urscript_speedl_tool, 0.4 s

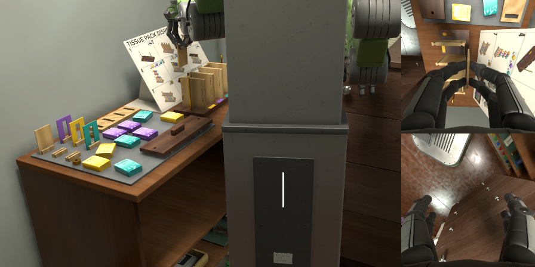R 452 524 1477, 0 100 0, -32 0 95, 126, tips 18 -74 147, 18 74 147, -18 74 147, -18 -74 147. L -97 424 1752, -1 100 -1, -86 0 51, 0, tips 18 7 145, 18 -7 146, -18 -8 146, -18 6 146. Base. Camera 672, -3 41 91, 100 7 0

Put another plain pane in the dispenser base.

speedl(in_tool([-0.001, 0.000, 0.000, 0.00, 0.00, 0.00]), a=5) # right
rq_move(0) # right
set_thumb([0.000, 0.000, 0.000]) # right
set_index([0.000, 0.000, 0.000]) # right
set_middle([0.000, 0.000, 0.000]) # right
set_ring([0.000, 0.000, 0.000]) # right
speedl(in_tool([-0.131, -0.043, 0.030, 0.00, 0.00, -0.02]), a=5) # left
rq_move(255) # left
set_thumb([0.000, 0.000, 0.000]) # left
set_index([0.000, 0.000, 0.000]) # left
set_middle([0.000, 0.000, 0.000]) # left
set_ring([0.000, 0.000, 0.000]) # left
set_base([0.000, 0.000, 0.000])
